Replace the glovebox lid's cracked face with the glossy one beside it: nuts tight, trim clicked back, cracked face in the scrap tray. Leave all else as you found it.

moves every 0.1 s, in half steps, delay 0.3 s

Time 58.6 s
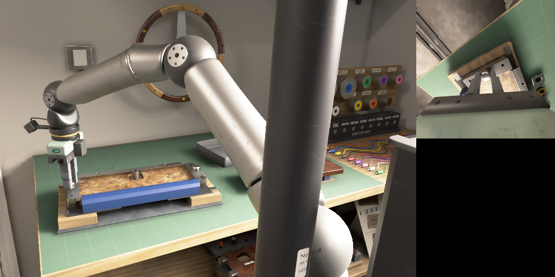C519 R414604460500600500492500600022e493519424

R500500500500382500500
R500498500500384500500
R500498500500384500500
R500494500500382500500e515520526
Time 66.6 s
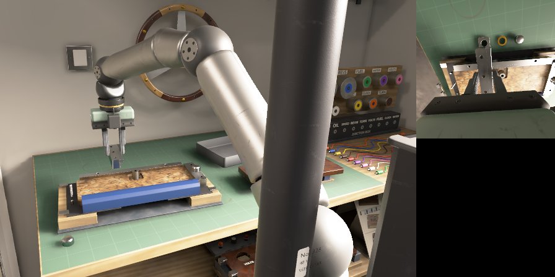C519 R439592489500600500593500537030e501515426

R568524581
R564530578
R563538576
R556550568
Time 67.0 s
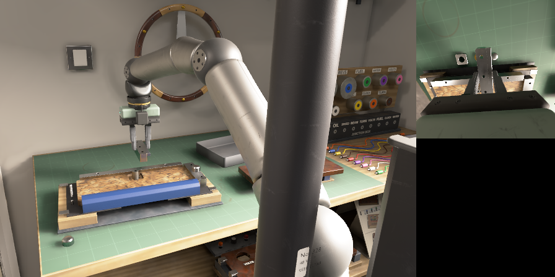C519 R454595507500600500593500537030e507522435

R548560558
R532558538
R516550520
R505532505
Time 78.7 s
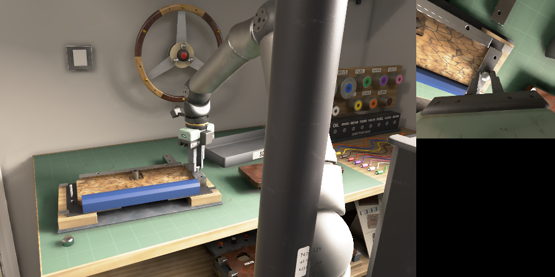C519 R494605491500600500550500586022e534502423

R500500500500384500500
R500500500500384500500
R500500500500382500500e539518517
R500500500500382500500
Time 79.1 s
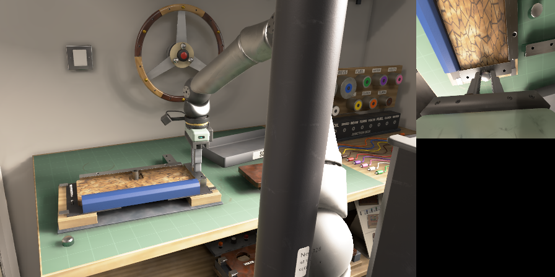C519 R494605491500600500463500593022e541504426

R500500500500392502500
R500500500500432502500
hold
hold
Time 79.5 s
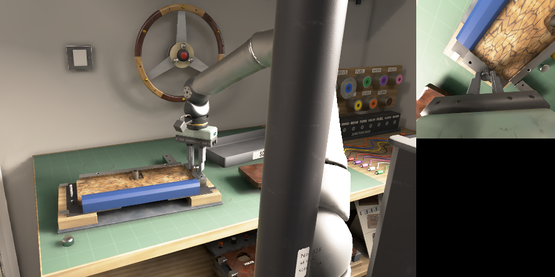C519 R494605491500600500405500530022e549508430

R500500500500500500500
hold
R500500500500500500510
R500500500500502500500
R500500500500512500500
R500500500500554500500
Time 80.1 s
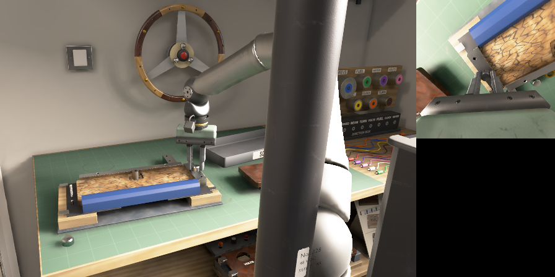C519 R494605491500600500401500511022e551509431

R500500500500596500500
R500500500500612500500
R500500500500616500500
R500500500500618500500
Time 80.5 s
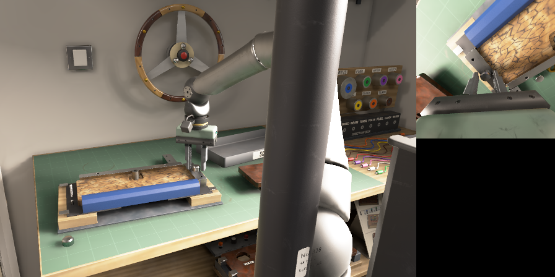C519 R495605491500600500404500529032e549508430

R500500500500618500500
R500500500500616500500
R500500500500616500500
R500500500500618500500e476492490
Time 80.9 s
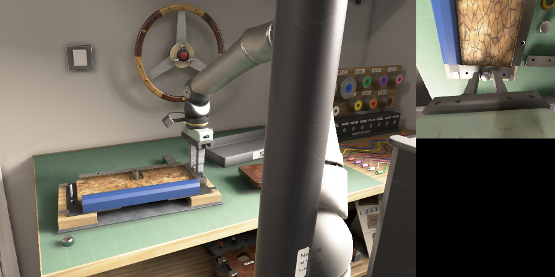C519 R494605491500600500461500592032e542504426

R500498500500618500500
R500500500498616500500
R498500500498616500500
R500500500500616500500
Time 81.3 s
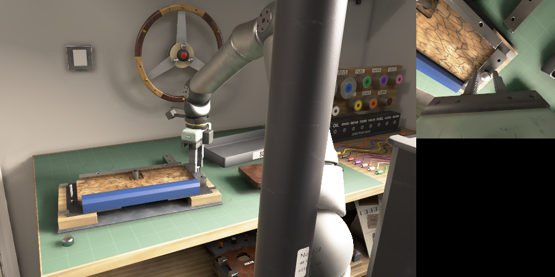C519 R494605491500600500548500588032e535502423

R500500500500616500500
R500500500500618500500
R500500500500618500500
R500500498500618500500
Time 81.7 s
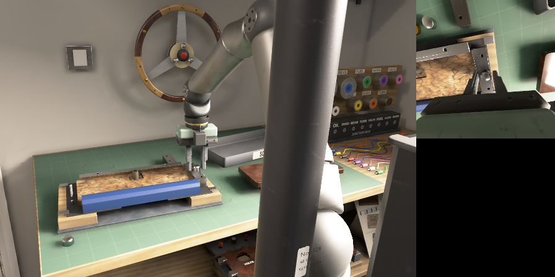C519 R494605491500600500598500517032e529501421

R502500500500616500500
R500500500500616500500e479502493
R500500500500616500500
R500500500500618500500
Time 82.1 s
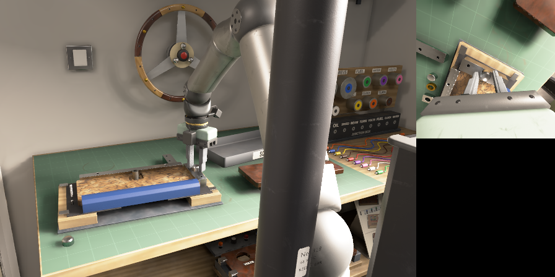C519 R494605491500600500575500433032e523500418

R500500500500610500468
R500500500500564500500
R500500500500510500500
R500500500500450500500
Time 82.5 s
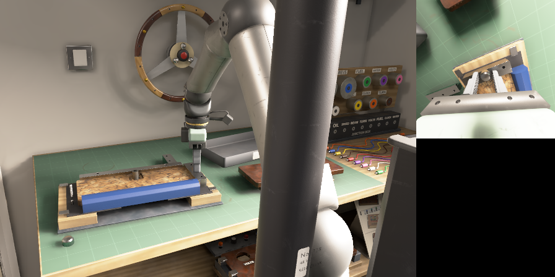C519 R495605491500600500494500400032e517501416

R500500500500406500500
R500500500500386500500
R500500500500382500500
R500500500500384500500
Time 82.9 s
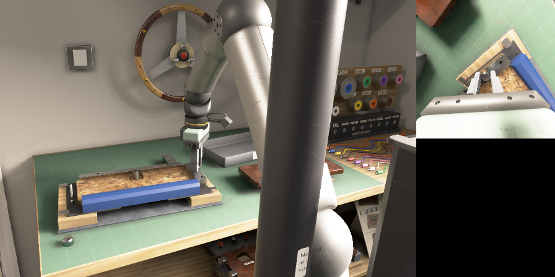C519 R495605491500600500483500401022e516501416

R500500500500384500500
R500500500500382500500
R500500500500382500500e534502514
R500500500500382500500
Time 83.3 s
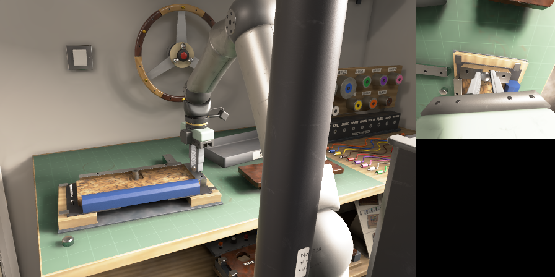C519 R495605491500600500565500424022e522500418

R500500500500384500500
R500500500500384500500
R500500500500382500500
R500500500500384500500
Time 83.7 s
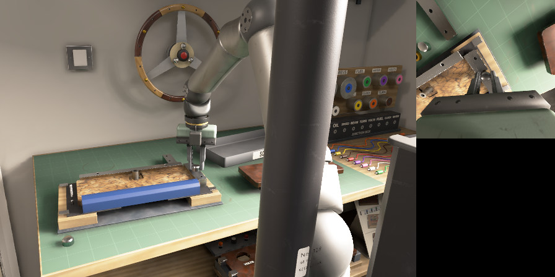C519 R494605491500600500600500504022e528501421

R500500500500384500500
R500500500500382500500
R502500500500382500500
R502500500500384500500e538512515
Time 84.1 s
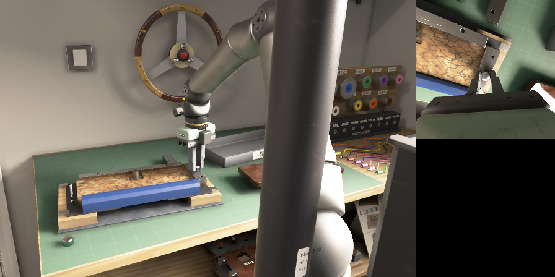C519 R494605491500600500560500580022e534502423

R502500500500384500500
R500500500500382500500
R500500500500382500500
R500500500500384500500
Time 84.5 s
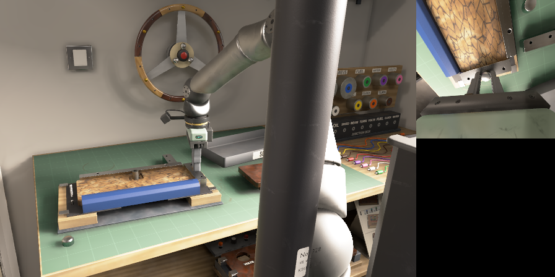C519 R494605491500600500474500597022e541504426

R502500500500392500500
R502500500500432502500
hold
R500500500500498500500
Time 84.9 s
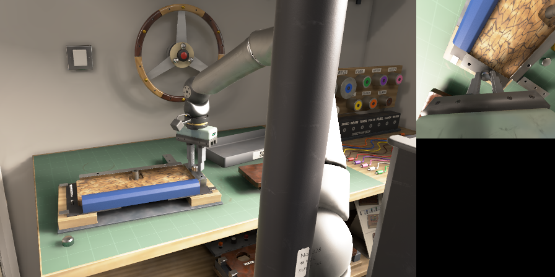C519 R494605491501600500408501540022e548507430

hold
R500500500500500500510
R500500500500502500500
R500500500500512500500
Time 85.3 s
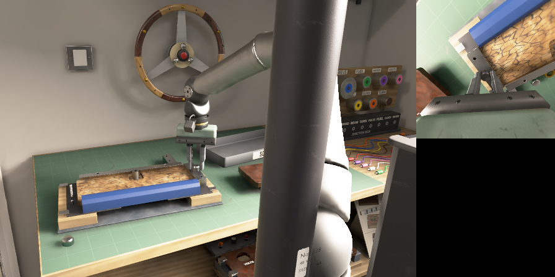C519 R494605491500600500401500511022e551509431

R500500500500552500500
R500500500500596500500
R500500500500614500500
R500500500500616500500e471486485
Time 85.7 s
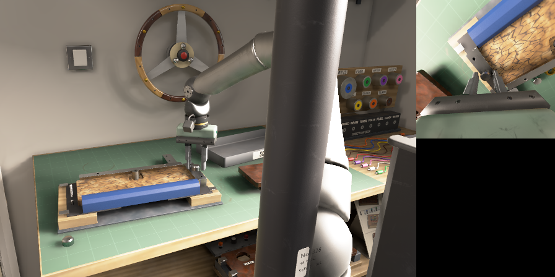C519 R495605491500600500402500520032e550508431

R500500500500618500500
R500500500500618500500
R500498500500616500500
R500500500498618500500
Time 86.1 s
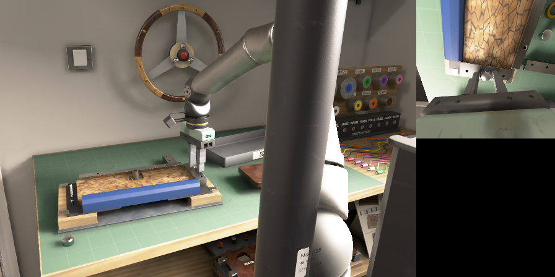C519 R495605491500600500451500587032e544505427

R500500500498618500500
R500500500500616500500
R500500500500616500500
R500500500500618500500e477496491
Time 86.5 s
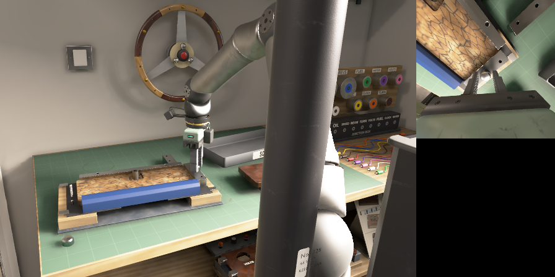C519 R495605491500600500538500592032e537502424

R500500500500616500500
R500500500500616500500
R498500500498616500500
R500500500498616500500
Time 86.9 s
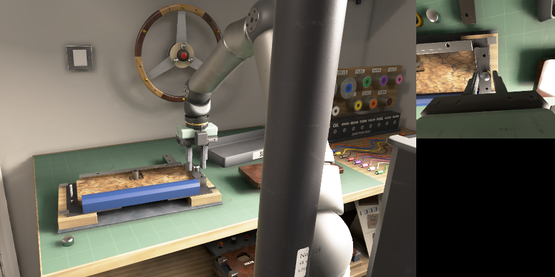C519 R495605491500600500596500528032e531501421

R502500500500618500500
R500500500500618500500
R500500500500616500500
R500500500500616500500
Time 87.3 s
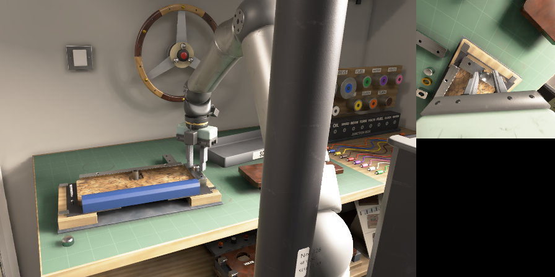C519 R495605491500600500582500442032e525501419

R500500500500616500500
R500500500500608500468
R500500500500566498500
R500500500500512498500e503500503
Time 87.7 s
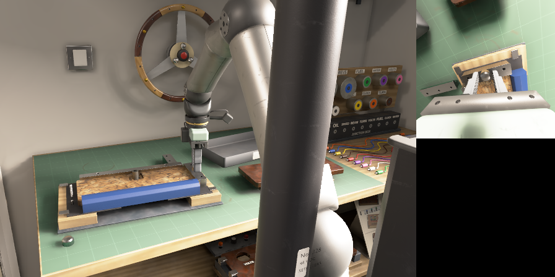C519 R495604491500600500506500400032e518501417

R500500500500450500500
R500500500500404500500
R500500500500386500500
R500500500500382500500
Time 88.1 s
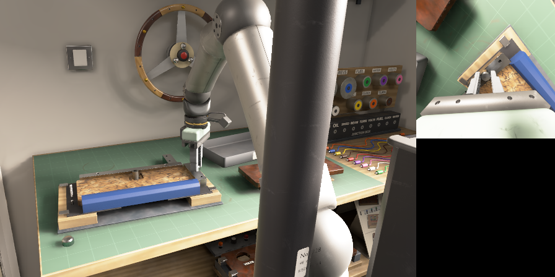C519 R494604491500600500474500403023e515501416

R500500500500382500500
R500500500500384500500
R500500500500384500500
R500500500500382500500
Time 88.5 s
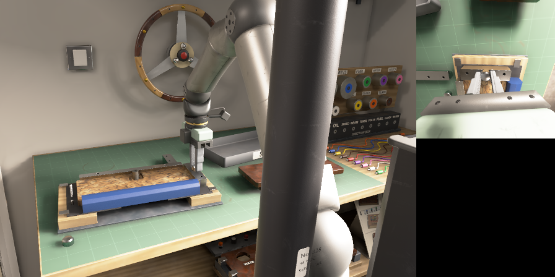C519 R494604491500600500556500417022e521500417

R500500500500382500500
R500500500500382500500
R500500500500384500500
R500500500500384500500e534506514
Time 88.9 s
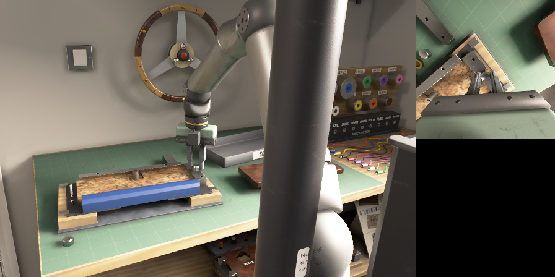C519 R494604491500600500600500493022e526501419

R500500500500382500500
R500500500500382500500
R500500500500384500500
R500500500500384500500
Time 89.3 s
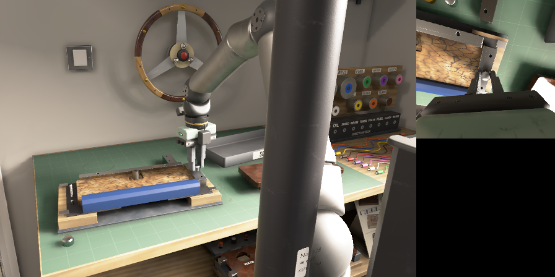C519 R494604491500600500568500573022e533501422

R500500500500382500500
R500500500500382500500
R500500500500384500500
R500498500500384500500e537514517
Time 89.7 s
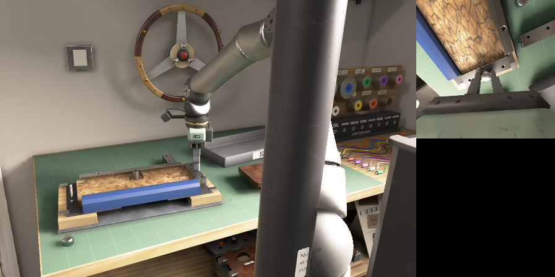C519 R494604491500600500485500599022e539503425

R500496500500382500500
R502494500500392500500
R500496500500434502500
R500498500500476502500
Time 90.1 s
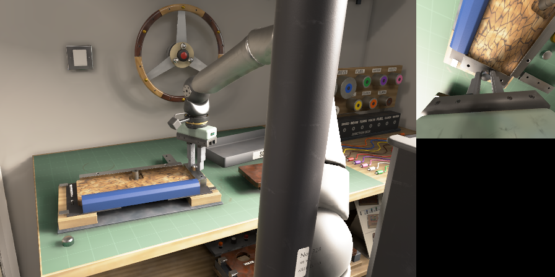C519 R494604491500600500413501550022e546506429

R500500500500496500500
hold
R500498500500504500500
R499492504500516500500
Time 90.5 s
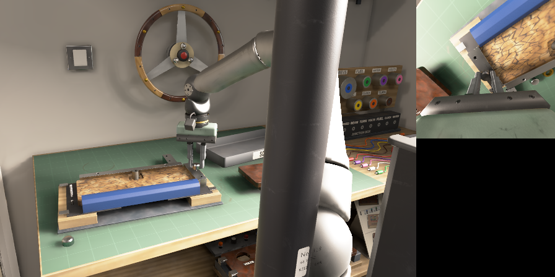C519 R495603491500600500401500510022e551508431

R497484512500534500500
R492484535500550500500
R489488559500560500500
R486500579500564500500
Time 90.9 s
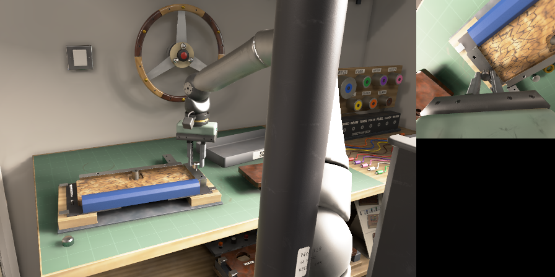C519 R494602492500600500402500519022e550508430

R484512589500564500500
R484528589500564500500
R485540585502564498500
R488554569502564498500
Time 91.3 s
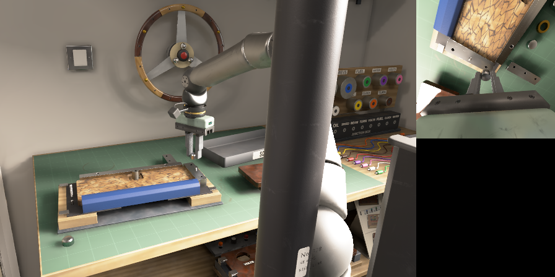C519 R492600506500600499421500561022e544512435

R490564551500562500500
R495556530502556500500
R497542512502546500500
R500526502500528500500
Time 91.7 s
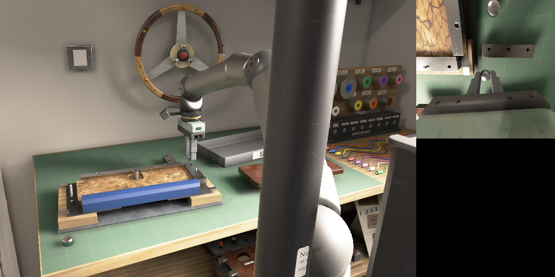C519 R489611523500600499459501591022e534527447

R500518500
R500508500
hold
hold
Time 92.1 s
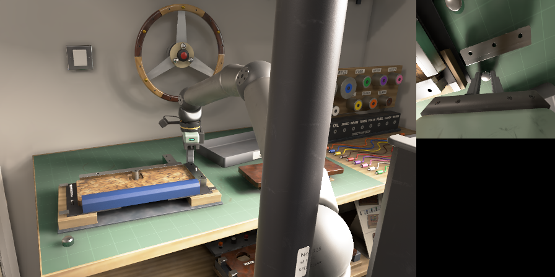C519 R488619526500600500487500599022e530533450

R500500500500500500510
hold
hold
hold
R500490500e506498499
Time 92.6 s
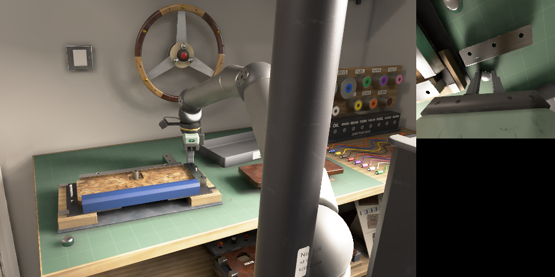C519 R488619526500600500487500599032e530534450

R500474500e507492495
R502452492500512500512e505474485
R503432476500536500500e505450470
R508426455500558500500e507428452
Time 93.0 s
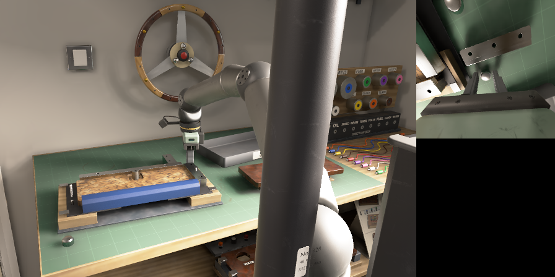C519 R488618526500600500487500599032e530534450

R512436431500572500500e510414437
R514452411500578500500
R514470401498578500500
R513486407498580500500
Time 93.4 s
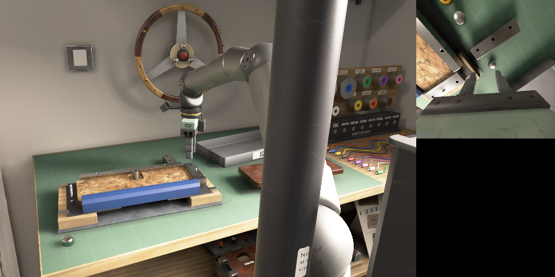C519 R489604518500600500519500598044e532523444

R512500419498582500500
R509508441498574500500
R506512466500558500500
R501510486500538500500
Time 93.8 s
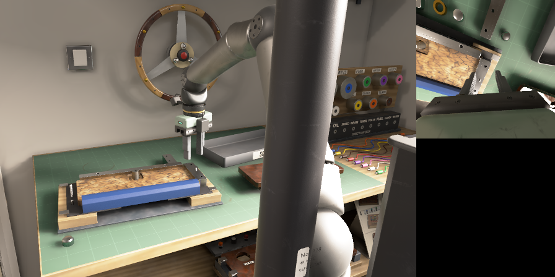C519 R493598498500600500572500569044e533505427

R499506494498518500500
hold
R500500500
hold
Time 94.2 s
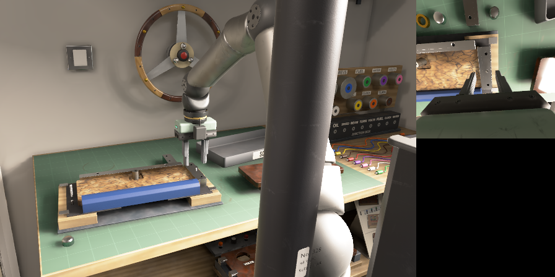C519 R494600491500600500593500537044e531500420

R500506500
R500516500
R500524500
R500528500
R500524500
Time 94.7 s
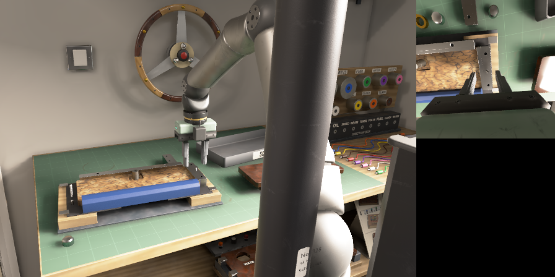C519 R494601491500600500593500536044e531500420

R500514502
R500508500
hold
hold
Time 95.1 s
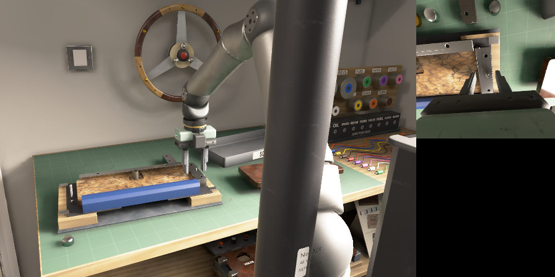C519 R494607491500600500593500537044e530502422

R500500500500500500460
R500500500500500500460
R500500500500500500465
hold
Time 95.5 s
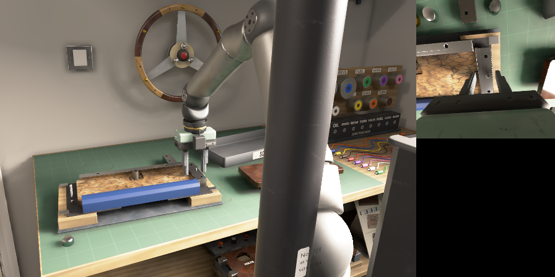C519 R493607491500600500593500537044e530502423

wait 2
R500488500
R500476500
R500460500
R501450504
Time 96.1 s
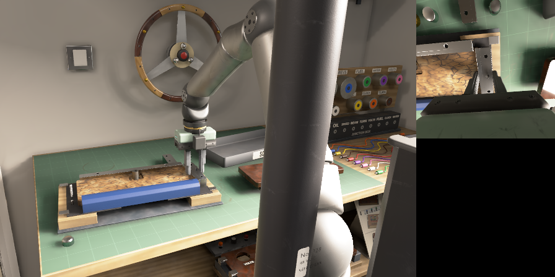C519 R494607491500600500593500537030e530502423

R508458520
R516476538
R527494562
R534508577
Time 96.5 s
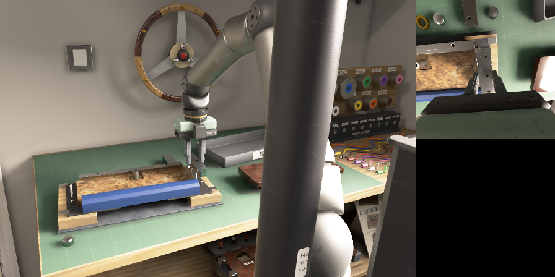C519 R494598491500600500593500537030e531500420

R535526582
R532540575
R525556561
R519564543502500500500e509546543
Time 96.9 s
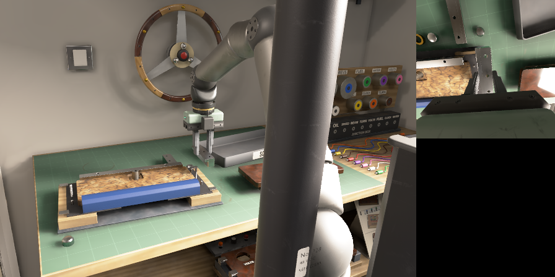C519 R500598506500600499593500536030e532505427

R509554523
R504540509
R500526502
R500516500
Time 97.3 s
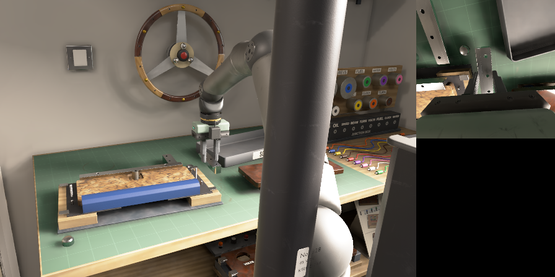C519 R505611518500600499593500537030e533516439

hold
hold
hold
R500500500500500500514
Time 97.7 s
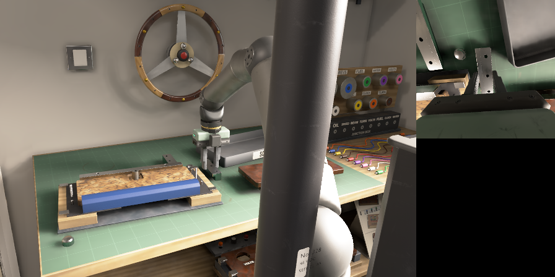C519 R505616518500600500593500537030e533519441

hold
hold
hold
R498492498
R498478498
